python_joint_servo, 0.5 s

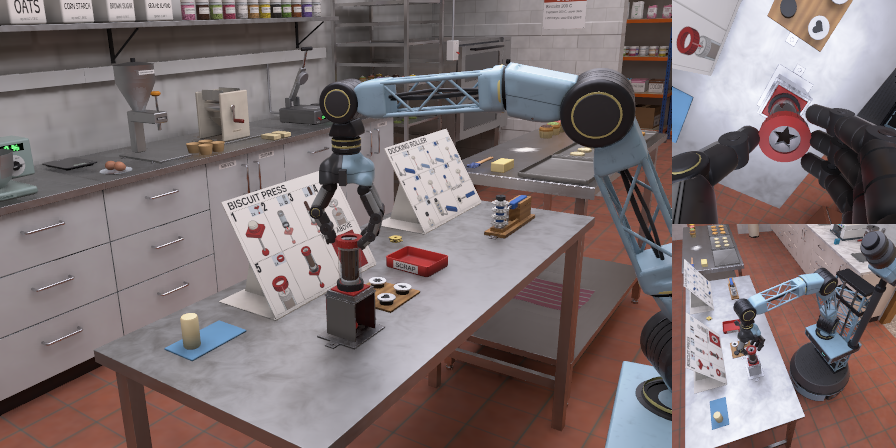R joints -24 19 -20 77 6 85 166, 712 112 230, 0 0 -100, -95 -32 0, 53, tips 0 -38 176, 30 31 178, 0 38 178, -30 32 177. Torso joints 227. Base. Camera 124 1245 661, 46 -84 -30, -88 -47 -3
arm.servo_j([-0.426, 0.336, -0.354, 1.342, 0.112, 1.482, 2.893])
arm.gripper.move(0.053)
arm.move_thumb(0.000, -0.038, 0.176)
arm.move_index(0.030, 0.031, 0.178)
arm.move_middle(0.000, 0.038, 0.178)
arm.move_ring(-0.030, 0.032, 0.177)
torso.move(0.227)
base.move(0.000, 0.000, 0.000)

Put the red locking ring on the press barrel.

arm.servo_j([-0.393, 0.327, -0.311, 1.352, 0.104, 1.471, 2.634])
arm.gripper.move(0.056)
arm.move_thumb(0.000, -0.040, 0.176)
arm.move_index(0.030, 0.033, 0.178)
arm.move_middle(0.000, 0.040, 0.178)
arm.move_ring(-0.030, 0.034, 0.177)
